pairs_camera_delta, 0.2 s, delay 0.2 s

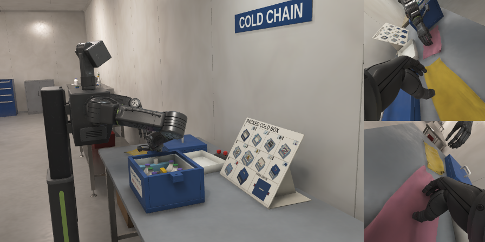R -144 238 1750, 3 98 20, -14 -19 97, 54, tips 13 5 104, 18 72 106, 3 72 105, -11 73 102, -23 74 92. L -227 92 2016, 4 98 18, -56 -13 82, 46, tips 12 -10 104, 18 -68 105, 3 -69 106, -11 -68 102, -23 -71 91. Base. Camera 563, -4 -98 -18

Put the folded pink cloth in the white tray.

R: position x=+0 y=+3 z=+0 rotation rx=-0.1 ry=+0.1 rz=+0.0 grip=-9 thumb thumb_x=+0 thumb_y=+6 thumb_z=+0 index index_x=+0 index_y=-4 index_z=+0 middle middle_x=+0 middle_y=-4 middle_z=+0 ring ring_x=+0 ring_y=-5 ring_z=+0 little little_x=+0 little_y=-3 little_z=+0 | L: position x=+0 y=+0 z=+0 grip=-1 thumb thumb_x=+0 thumb_y=+0 thumb_z=+0 index index_x=+0 index_y=+1 index_z=+0 middle middle_x=+0 middle_y=+0 middle_z=+0 ring ring_x=+0 ring_y=+0 ring_z=+0 little little_x=+0 little_y=+0 little_z=+0 | base forward=+0 left=+0 turn_left=+0.0
